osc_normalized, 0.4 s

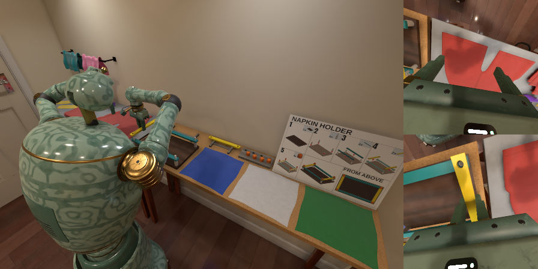R 472 129 107, 1 0 -100, 8 100 0, 21. L 432 356 190, 0 0 -100, 0 100 0, 110. Base. Camera -167 -610 687, 73 39 -57, 47 -88 0

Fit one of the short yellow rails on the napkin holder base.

[-0.007, -0.006, -0.067, 0.000, 0.000, 0.000, 1.00, 0.000, 0.000, 0.000, 0.000, 0.000, 0.000, -1.00, 0.000, 0.000, 0.000]
